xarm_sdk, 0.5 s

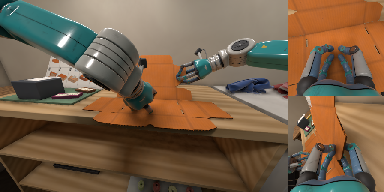R 633 -114 90, 35 82 -45, -1 -48 -88, 3, tips 0 -8 120, 10 0 120, 0 8 122, -10 0 119. L 480 29 22, 75 -20 -63, 25 -80 55, 19, tips 0 17 123, 17 0 123, 0 -16 123, -16 0 123. Base. Camera 171 8 159, 94 8 -33, 9 -100 0
right.set_servo_cartesian([633.0, -113.6, 89.7, -117.4, -9.2, -18.3])
right.set_gripper_position(19)
right.move_thumb(0.0, -8.0, 120.0)
right.move_index(9.8, 0.0, 119.5)
right.move_middle(0.0, 8.1, 121.6)
right.move_ring(-10.3, 0.0, 119.4)
left.set_servo_cartesian([479.9, 28.8, 22.1, 138.8, -33.4, 42.8])
left.set_gripper_position(131)
left.move_thumb(0.0, 17.0, 123.4)
left.move_index(16.5, 0.0, 123.0)
left.move_middle(0.0, -15.8, 123.0)
left.move_ring(-15.9, 0.0, 123.0)
base.move(0.0, 0.0, 0.0)

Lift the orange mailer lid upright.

right.set_servo_cartesian([541.2, -110.7, 108.8, -136.6, -50.8, 26.1])
right.set_gripper_position(0)
right.move_thumb(0.0, -1.7, 116.8)
right.move_index(3.3, 2.0, 116.4)
right.move_middle(-1.0, -9.1, 110.4)
right.move_ring(-2.7, 2.0, 115.1)
left.set_servo_cartesian([479.8, 29.8, 14.6, 139.5, -33.2, 42.5])
left.set_gripper_position(244)
left.move_index(17.0, 0.0, 123.5)
left.move_middle(0.0, -32.8, 127.1)
left.move_ring(-32.9, 0.0, 127.0)
